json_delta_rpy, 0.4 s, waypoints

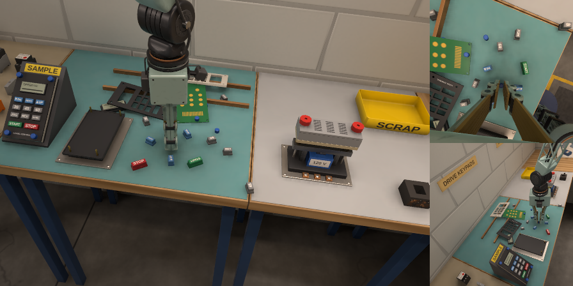R 605 -291 31, 0 0 -100, -97 -22 0, 12. Camera -35 -448 669, 71 5 -70, 13 -99 6

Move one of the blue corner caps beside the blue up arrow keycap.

{"arm": {"position": {"x": 0.2, "y": 0.0, "z": -2.6}, "rotation": {"roll": -0.1, "pitch": -0.1, "yaw": 0.0}, "grip": 0.05}}
